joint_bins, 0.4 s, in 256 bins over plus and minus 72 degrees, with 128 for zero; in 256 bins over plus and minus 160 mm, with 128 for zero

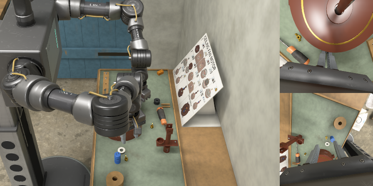R joints 108 38 -115 125 -70 4 55, 435 -254 209, 0 0 -100, -86 -50 0, 46. L joints 89 5 -116 93 -63 -2 42, 482 59 72, 0 0 -100, -71 71 0, 8. Torso joints 817. Base. Camera 405 -1148 1294, 5 73 -69, 100 -4 4

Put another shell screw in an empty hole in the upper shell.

128 128 128 128 128 128 128 107 128 128 128 127 128 128 128 13 128 128 128 128
